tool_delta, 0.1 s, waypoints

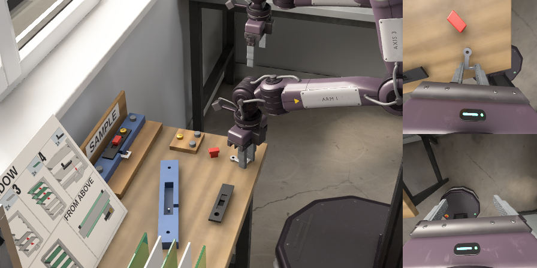R 151 916 1554, 0 100 0, 36 0 93, 110. L 100 1013 1176, 0 100 0, 62 0 78, 26. Base. Camera 1027, -1 62 79, 100 2 0

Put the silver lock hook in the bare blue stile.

R499501500500500500500 L500500499500500500474 B500500500
